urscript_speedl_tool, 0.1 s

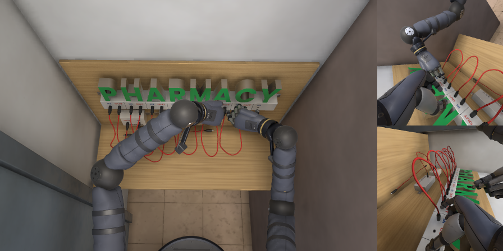R 193 984 463, 0 60 80, -100 1 -1, 66, tips 15 -12 123, 16 93 126, 7 44 74, -10 40 66, -22 40 59. L 57 888 415, -15 80 58, -96 -26 10, 10, tips 15 -29 124, 15 -65 125, 7 -44 74, -10 -40 66, -21 -39 60. Base. Camera 1287, 0 92 39, 100 0 0

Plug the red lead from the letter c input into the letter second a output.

speedl(in_tool([-0.016, 0.011, -0.098, 0.00, 0.00, 0.00]), a=5) # right
rq_move(46) # right
set_thumb([0.000, 0.000, 0.000]) # right
set_index([0.000, 0.000, 0.000]) # right
set_middle([0.000, 0.000, 0.000]) # right
set_ring([0.000, 0.000, 0.000]) # right
set_little([0.000, 0.000, 0.000]) # right
speedl(in_tool([0.000, 0.000, 0.000, 0.00, 0.00, 0.00]), a=5) # left
rq_move(228) # left
set_thumb([0.000, 0.000, 0.000]) # left
set_index([0.000, 0.000, 0.000]) # left
set_middle([0.000, 0.000, 0.000]) # left
set_ring([0.000, 0.000, 0.000]) # left
set_little([0.000, 0.000, 0.000]) # left
set_base([0.001, 0.000, 0.01])
